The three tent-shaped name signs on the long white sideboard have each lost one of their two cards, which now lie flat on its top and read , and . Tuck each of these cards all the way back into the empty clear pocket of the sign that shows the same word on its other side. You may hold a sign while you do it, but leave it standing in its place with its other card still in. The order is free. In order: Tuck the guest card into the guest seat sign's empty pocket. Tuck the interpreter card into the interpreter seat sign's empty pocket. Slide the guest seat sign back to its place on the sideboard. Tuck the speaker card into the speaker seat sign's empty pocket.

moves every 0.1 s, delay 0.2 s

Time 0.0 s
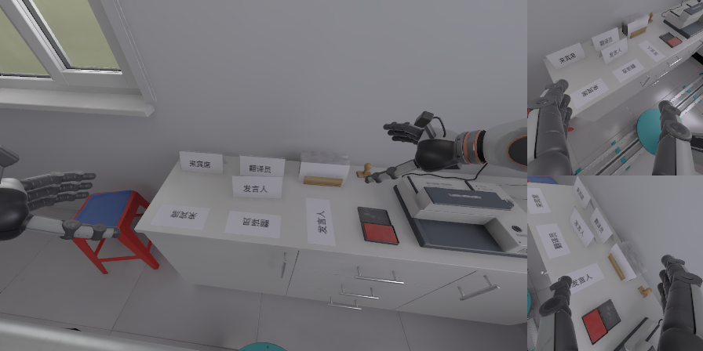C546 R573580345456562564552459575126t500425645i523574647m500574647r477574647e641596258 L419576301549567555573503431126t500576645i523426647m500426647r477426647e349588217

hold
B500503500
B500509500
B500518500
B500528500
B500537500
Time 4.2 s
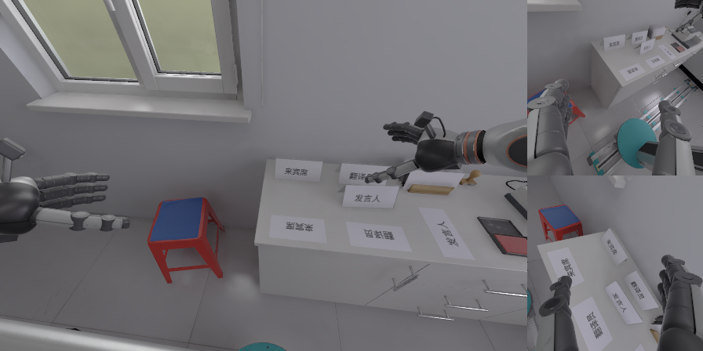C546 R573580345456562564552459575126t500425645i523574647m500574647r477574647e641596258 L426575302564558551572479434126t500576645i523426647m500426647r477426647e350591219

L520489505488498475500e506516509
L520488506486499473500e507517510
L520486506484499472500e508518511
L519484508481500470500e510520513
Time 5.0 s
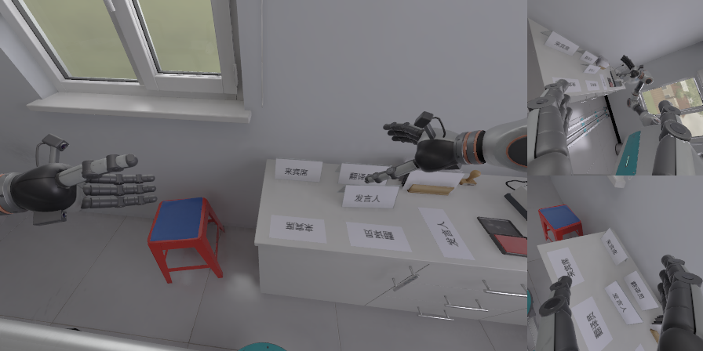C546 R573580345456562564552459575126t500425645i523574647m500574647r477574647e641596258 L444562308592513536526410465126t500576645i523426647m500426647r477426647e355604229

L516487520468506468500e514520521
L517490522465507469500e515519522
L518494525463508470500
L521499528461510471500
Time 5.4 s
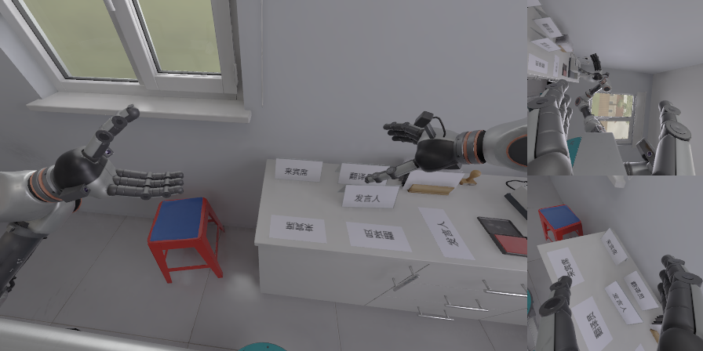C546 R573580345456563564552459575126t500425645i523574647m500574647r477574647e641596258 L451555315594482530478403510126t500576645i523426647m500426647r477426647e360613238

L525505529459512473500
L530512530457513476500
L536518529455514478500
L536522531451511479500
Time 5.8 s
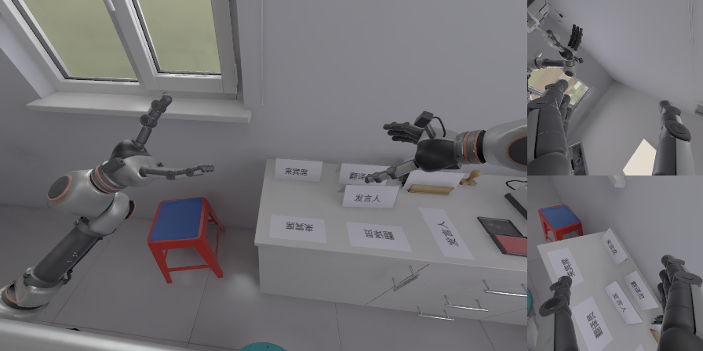C546 R573580345456563564552459575126t500425645i523574647m500574647r477574647e641596258 L461555328586462533450444566126t500576645i523426647m500426647r477426647e367620249

L524524534448504480500
L507523533448497482500
L493522527450492482500
L494524523450492480500
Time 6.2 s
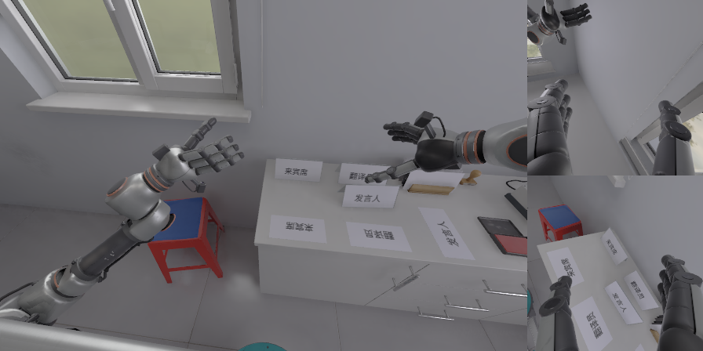C546 R573580345456563564552459575126t500425645i523574647m500574647r477574647e641596258 L473565343578464551453521586126t500576645i523426647m500426647r477426647e373623260

L518528519448499475500e516505524
L548529512448505474500e528505543
L565528503450508478500e535502552
L570527492453509483500e536495553
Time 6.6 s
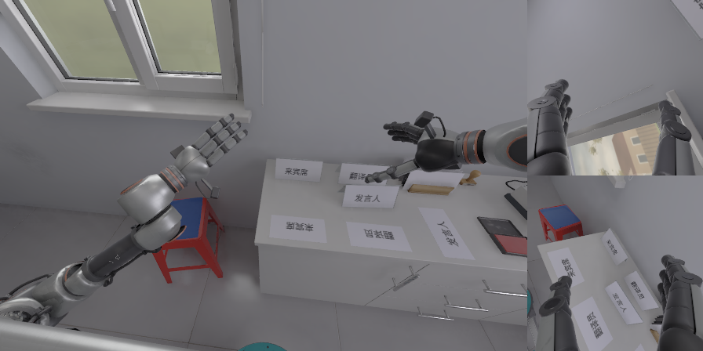C546 R573580345456562564552459575126t500425645i523574647m500574647r477574647e641596258 L478577353568489572471586541126t500576645i523426647m500426647r477426647e377624266

L569528481456508489500e535489553
L565529473458506495500e535483552
L558530468461504501500e534477550
L548531465466502507500e533473547
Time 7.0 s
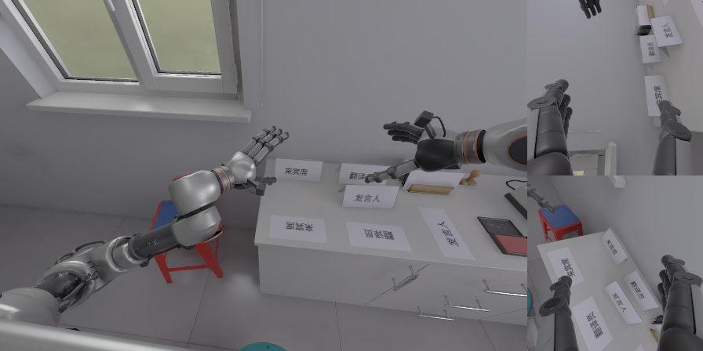C546 R573580345456563564552459575126t500425645i523574647m500574647r477574647e641595258 L508590348576519562495597476126t500576645i523426647m500426647r477426647e392624287

L537533464471499511500e531470543
L525533466475496514500e530467539
L515533470480493516500e529466535
L506531475484491517500e528466531
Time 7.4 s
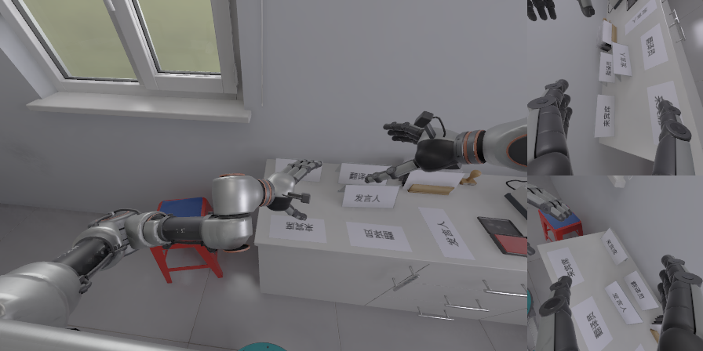C546 R573580345456562564552459575126t500425645i523574647m500574647r477574647e641596258 L527606333572553545487574434126t500576645i523426647m500426647r477426647e407614307

L497528480489490517500e526465526
L491525486493489517500e524466522
L487521491496488517500e523468519
L484517496499488516500e521470516
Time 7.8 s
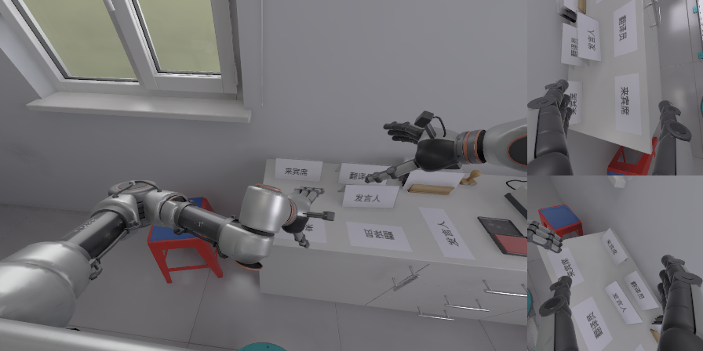C546 R573580345456562564552459575126t500425645i523574647m500574647r477574647e641596258 L528619322550576541483555418126t500576645i523426647m500426647r477426647e419600320

L482513500502488514500e518472513
L482509502503489512500e516475510
L484506503503491510500e515478507
L486505504504492509500e511482506
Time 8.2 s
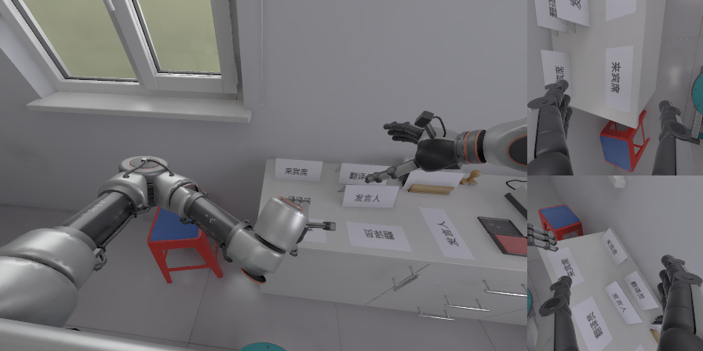C546 R573580345456562564552459575126t500425645i523574647m500574647r477574647e641596258 L520627321524584548487552415126t500576645i523426647m500426647r477426647e427587327

L488503504504493507500e510486504
L491501503503495505500e507489503
L494501502501497503500e504493502
L497500501
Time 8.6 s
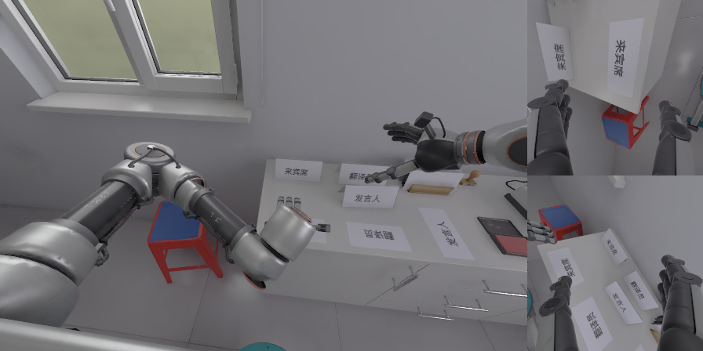C546 R573580345456562564552459575126t500425645i523574647m500574647r477574647e641596258 L514629323509583555491555417126t500576645i523426647m500426647r477426647e432579329

L499499500500500501500
hold
hold
L501509500t500497500i500503500m500503500r500503500
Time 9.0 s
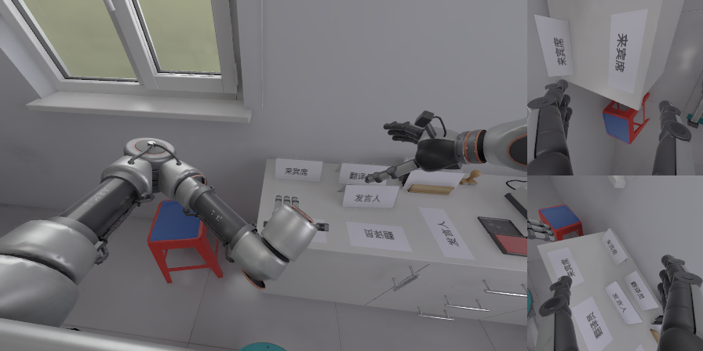C546 R573580345456562564552459575126t500425645i523574647m500574647r477574647e641596258 L513628323506583555491556417126t500576645i523426647m500426647r477426647e433577330

L501518501t500492500i500508500m500508500r500508500
L501526502t500488500i500512500m500512500r500512500
L500532503t500490500i500511500m500511500r500511500e498516495
L500535503t500492500i500504500m500504500r500504500e499515495
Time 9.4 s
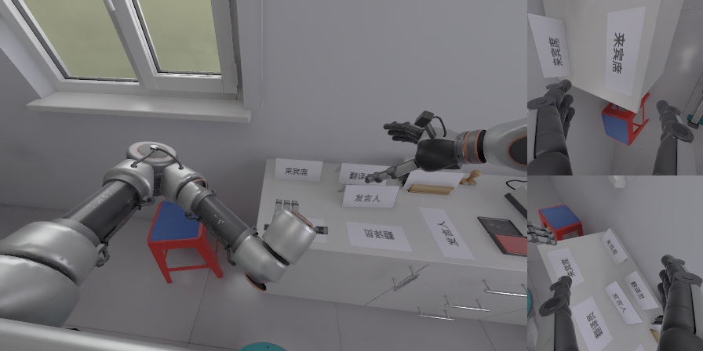C546 R573580345456562564552459575126t500425645i523574647m500574647r477574647e641596258 L513633324506583555491556417120t500570645i523432647m500432647r477432647e433579330

L501536502i500504500m500504500r500504500e499515495
L501534502t500499501e499516494
L500530503t500504500i500501500m500501500r500501500e499515494
L500525503501500499500t500498499i500501500m500501500r500501500e499511496
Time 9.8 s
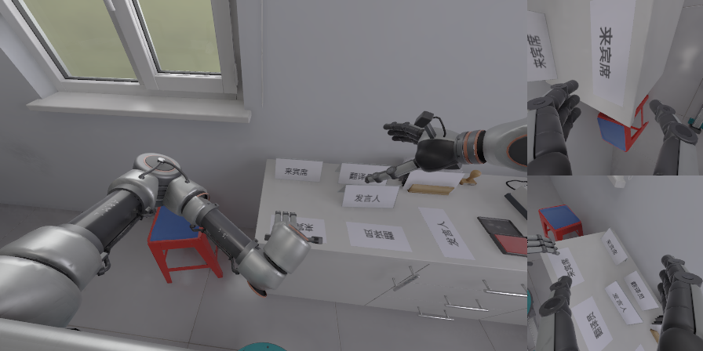C546 R573580345456562564552459575126t500425645i523574647m500574647r477574647e641596258 L513649325506583555491556417103t500561646i523441647m500441647r477441647e433586327

L500521503t500492500i500504500m500504500r500504500
L500515503t500498499i500501500m500501500r500501500
L500512501t500496500i500502500m500502500r500502500
L500506501t500501500i500499500m500499500r500499500
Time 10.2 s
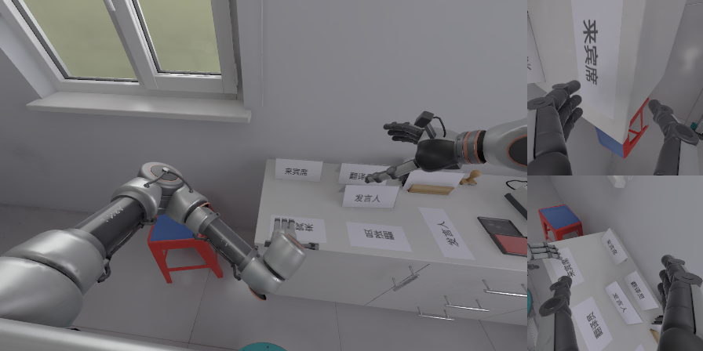C546 R573580345456562564552459575126t500425645i523574647m500574647r477574647e641596258 L513659326506583556491556418098t500559646i523443647m500443647r477443647e433592325

Lt500501500m500499500r500499500
hold
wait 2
L501505501
L502510502
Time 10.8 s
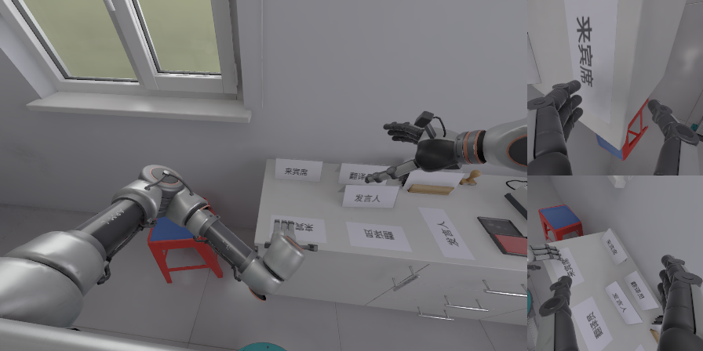C546 R573580345456562564552459575126t500425645i523574647m500574647r477574647e641596258 L513662327506583556491556418099t500559646i523443647m500443647r477443647e433593324

L502513502
L501513502
L501511501e502502499
L500507498
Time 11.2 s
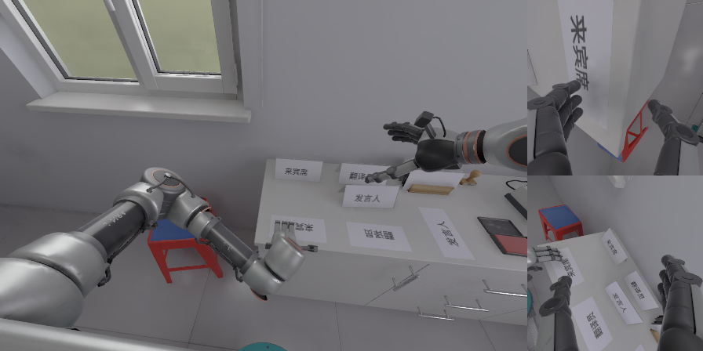C546 R573580345456562564552459575126t500425645i523574647m500574647r477574647e641596258 L514665327506583556491556418099t500559646i523443647m500443647r477443647e433595324

L499503493
L498503487499500500500
L498502482
L497502477i500502500
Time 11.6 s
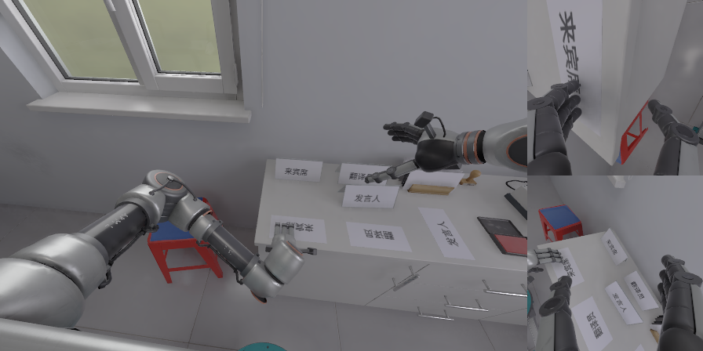C546 R573580345456562564552459575126t500425645i523574647m500574647r477574647e641596258 L514668326506582557491557418101t500559646i523441647m500441647r477441647e434597323

L497502476i500503500m500503500r500503500e505507496
L498501478r500504500
L498501483m500504500
L498501488i500503501r500504501
